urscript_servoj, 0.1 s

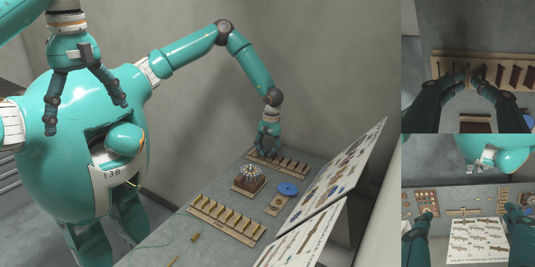R joints 119 63 -45 114 134 -115 5, 270 -140 436, 0 1 -100, 0 100 1, 126, tips 0 -75 146, 12 74 147, -12 74 147. L joints -54 128 25 96 -62 46 7, 360 508 39, -1 1 -100, 100 -2 -1, 8, tips 0 13 146, 12 -12 146, -12 -12 147. Torso joints 473. Base. Camera 742 -399 660, -54 69 -48, 79 61 -2
servoj([2.0685, 1.1016, -0.7828, 1.9892, 2.3473, -2.0070, 0.0804]) # right
rq_move(0) # right
set_thumb([0.000, -0.075, 0.146]) # right
set_index([0.012, 0.074, 0.147]) # right
set_middle([-0.012, 0.074, 0.147]) # right
servoj([-0.9357, 2.2340, 0.4383, 1.6802, -1.0776, 0.7964, 0.1167]) # left
rq_move(238) # left
set_thumb([0.000, 0.013, 0.146]) # left
set_index([0.012, -0.012, 0.146]) # left
set_middle([-0.012, -0.012, 0.147]) # left
set_torso([0.473])
set_base([0.000, 0.000, 0.0000])

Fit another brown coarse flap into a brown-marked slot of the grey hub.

servoj([2.0659, 1.1016, -0.7835, 1.9900, 2.3462, -2.0060, 0.0792]) # right
servoj([-0.9458, 2.2329, 0.4477, 1.6779, -1.0807, 0.7988, 0.1179]) # left
rq_move(239) # left
set_base([0.000, 0.000, 0.0001])
